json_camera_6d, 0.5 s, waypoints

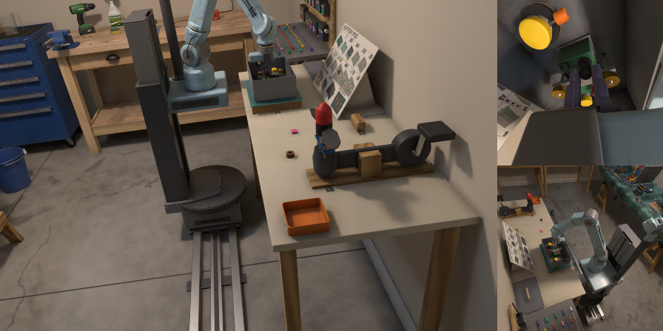R 88 -404 1747, 11 84 52, -99 5 13, 14. Base. Camera 1539, -11 -85 -52
{"arm": {"position": [0.088, -0.404, 1.747], "rotation": [-0.086, 0.534, -0.841, -0.990, 0.050, 0.133], "gripper": 0.014}, "base": [0.000, 0.000, 0.000]}

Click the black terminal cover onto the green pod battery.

{"arm": {"position": [0.089, -0.399, 1.750], "rotation": [-0.086, 0.534, -0.841, -0.990, 0.050, 0.133], "gripper": 0.000}, "base": [0.000, 0.000, 0.000]}
